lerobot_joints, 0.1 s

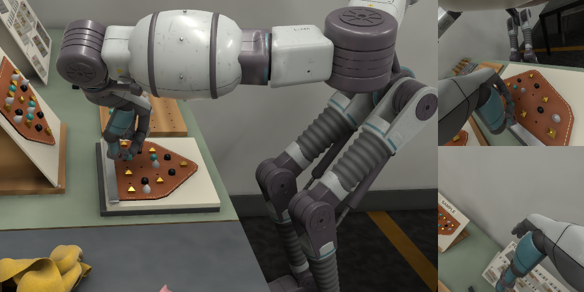R joints 109 36 -39 104 54 -111 43, 773 -186 1200, 0 0 -100, 100 0 0, 119, tips 21 -14 152, 30 130 154, 6 130 155. L joints 106 50 -81 79 113 -96 -108, 721 319 823, 4 3 -100, 73 68 5, 0, tips 23 -43 134, 27 -70 136, 9 -55 79. Torso joints 376. Camera 1036 1355 1357, -40 -82 -42, -91 41 8
{"right_j1.pos": 108.7, "right_j2.pos": 36.1, "right_j3.pos": -39.5, "right_j4.pos": 104.1, "right_j5.pos": 54.0, "right_j6.pos": -110.8, "right_j7.pos": 43.3, "right_grip.pos": 100, "right_thumb_x.pos": 21.3, "right_thumb_y.pos": -13.6, "right_thumb_z.pos": 151.9, "right_index_x.pos": 29.9, "right_index_y.pos": 129.6, "right_index_z.pos": 153.6, "right_middle_x.pos": 5.7, "right_middle_y.pos": 130.2, "right_middle_z.pos": 154.5, "left_j1.pos": 105.7, "left_j2.pos": 49.8, "left_j3.pos": -80.5, "left_j4.pos": 78.7, "left_j5.pos": 113.3, "left_j6.pos": -96.3, "left_j7.pos": -108.4, "left_grip.pos": 0, "left_thumb_x.pos": 23.5, "left_thumb_y.pos": -43.1, "left_thumb_z.pos": 133.8, "left_index_x.pos": 27.2, "left_index_y.pos": -70.1, "left_index_z.pos": 136.0, "left_middle_x.pos": 8.6, "left_middle_y.pos": -55.4, "left_middle_z.pos": 79.2, "t1.pos": 375.5}

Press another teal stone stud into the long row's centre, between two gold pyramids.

{"right_j1.pos": 108.7, "right_j2.pos": 36.1, "right_j3.pos": -39.5, "right_j4.pos": 104.1, "right_j5.pos": 54.0, "right_j6.pos": -110.8, "right_j7.pos": 43.3, "right_grip.pos": 100, "right_thumb_x.pos": 21.2, "right_thumb_y.pos": -13.5, "right_thumb_z.pos": 151.9, "right_index_x.pos": 30.0, "right_index_y.pos": 129.5, "right_index_z.pos": 153.6, "right_middle_x.pos": 5.7, "right_middle_y.pos": 130.2, "right_middle_z.pos": 154.5, "left_j1.pos": 105.7, "left_j2.pos": 49.8, "left_j3.pos": -80.5, "left_j4.pos": 78.7, "left_j5.pos": 113.2, "left_j6.pos": -96.3, "left_j7.pos": -108.3, "left_grip.pos": 0, "left_thumb_x.pos": 24.9, "left_thumb_y.pos": -51.4, "left_thumb_z.pos": 130.0, "left_index_x.pos": 28.7, "left_index_y.pos": -62.6, "left_index_z.pos": 132.3, "left_middle_x.pos": 8.6, "left_middle_y.pos": -55.4, "left_middle_z.pos": 79.5, "t1.pos": 375.5}
